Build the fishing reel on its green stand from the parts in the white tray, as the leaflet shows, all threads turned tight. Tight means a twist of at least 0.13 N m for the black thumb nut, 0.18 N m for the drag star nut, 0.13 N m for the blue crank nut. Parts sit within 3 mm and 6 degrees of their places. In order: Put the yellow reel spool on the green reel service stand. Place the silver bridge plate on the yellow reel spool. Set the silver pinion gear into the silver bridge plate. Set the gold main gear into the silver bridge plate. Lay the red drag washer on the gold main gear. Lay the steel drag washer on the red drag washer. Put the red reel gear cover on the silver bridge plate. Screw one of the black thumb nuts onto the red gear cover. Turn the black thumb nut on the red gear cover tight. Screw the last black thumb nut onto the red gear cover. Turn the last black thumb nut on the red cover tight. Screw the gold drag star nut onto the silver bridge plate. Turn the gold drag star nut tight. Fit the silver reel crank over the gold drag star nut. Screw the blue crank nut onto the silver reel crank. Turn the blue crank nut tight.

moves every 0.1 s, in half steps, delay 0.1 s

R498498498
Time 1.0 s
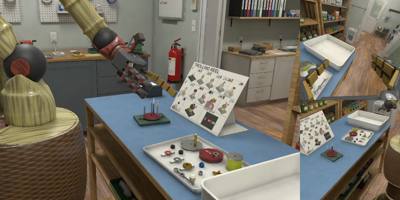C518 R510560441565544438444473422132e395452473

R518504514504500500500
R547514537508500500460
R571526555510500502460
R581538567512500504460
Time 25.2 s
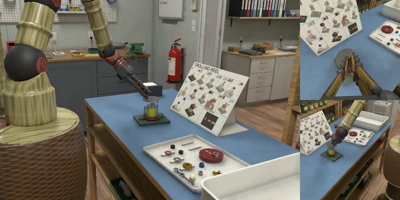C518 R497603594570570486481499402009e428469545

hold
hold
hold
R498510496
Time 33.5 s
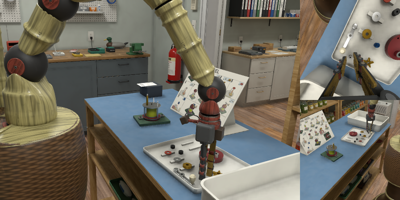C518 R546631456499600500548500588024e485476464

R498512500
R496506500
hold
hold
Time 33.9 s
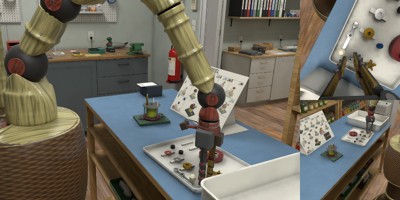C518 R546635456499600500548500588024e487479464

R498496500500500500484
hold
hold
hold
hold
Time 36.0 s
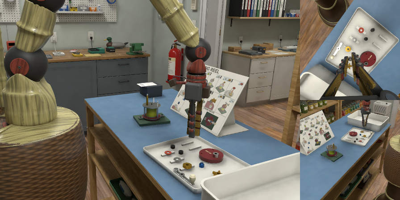C518 R538603484500600499536501593012e466457479

R462468611502488502500
R462472613502490502500
R462474615502490500500
R462478615502488500500
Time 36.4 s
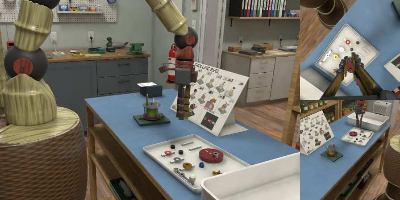C518 R530597507500600499528501596012e458453489

R462480613502488500500
R464484613502488502500
R462486615502488502500
R462490615502488500500
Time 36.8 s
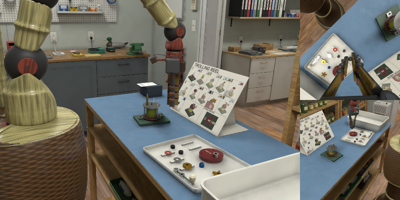C518 R523593532500600499519501598012e453452499

R462492613502488500500
R462494613502488502500
R464496615502488500500
R464498613502488500500
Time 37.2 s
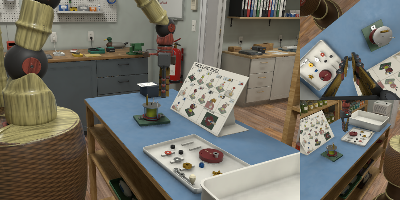C518 R515591557500600498511502599012e451454510

R462502613504488500500
R464508611504488502500
R464514605502490502500
R473518586502492500500
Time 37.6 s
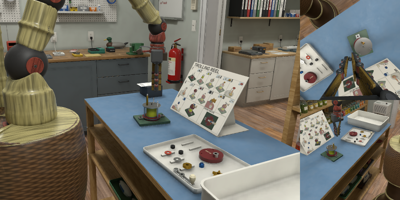C518 R508592582500600499502501600012e449459522

R481520560502492500500
R490516530
R496510510
hold
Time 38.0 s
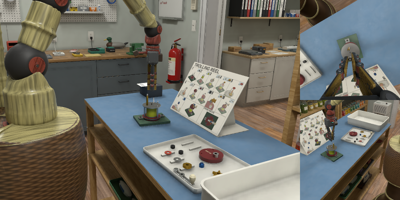C518 R504597596500600498496502600012e450464531

R498500498
Re508500510
hold
hold
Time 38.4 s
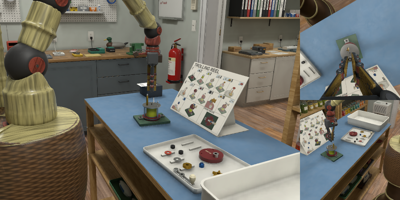C518 R504598596500600499496501600012e450465531

R500514496
R498534494
R498548494502500500500
R500548496
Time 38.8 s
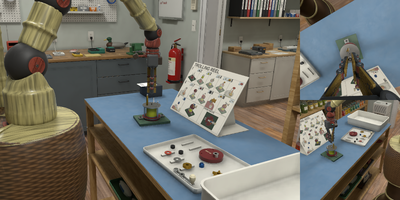C518 R504602596500600499496501600012e451466533

R500536496
R498522496
R498510496
R498506496
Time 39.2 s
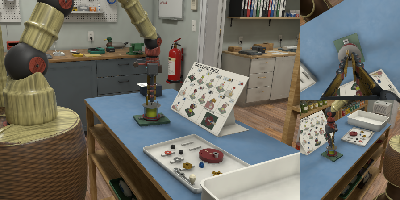C518 R504610596500600500496500600012e453470535

R500504498
R500504498
hold
hold
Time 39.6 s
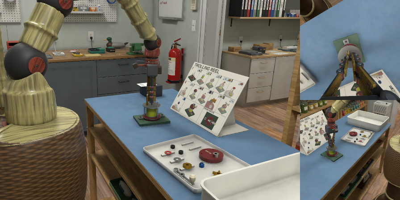C518 R503611596500600500496500600012e454471536

R500504496
R500502496
R502502494
R504502496
hold
R500498500
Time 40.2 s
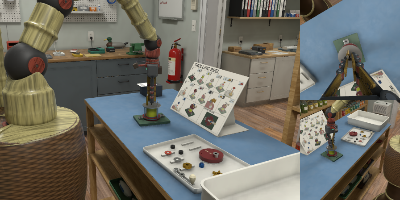C518 R504612596500600500496500600012e454471536

R498494500
R496494500
hold
R496496498
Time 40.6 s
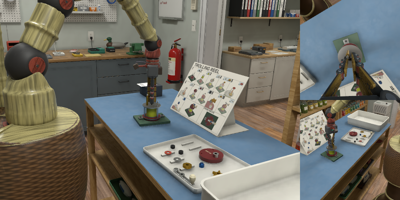C518 R504612596500600500496500600012e454471536

hold
R496498498
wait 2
R498504498
R498508498
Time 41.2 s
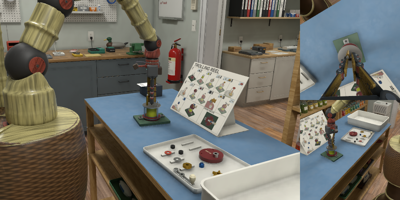C518 R504612596500600500497500600012e454471536

R498508498
R498504498
hold
hold
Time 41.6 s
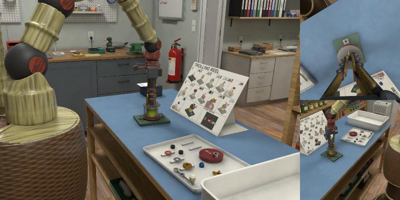C518 R504614596500600500496500600012e454472536

R498498498
hold
R498498498500500502510
R498498498500500502509
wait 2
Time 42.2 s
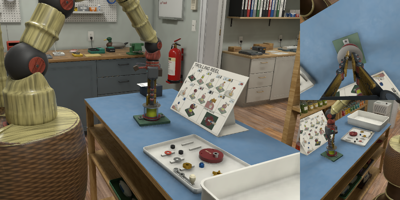C518 R504614596499600499496501600013e455473537

hold
hold
hold
hold
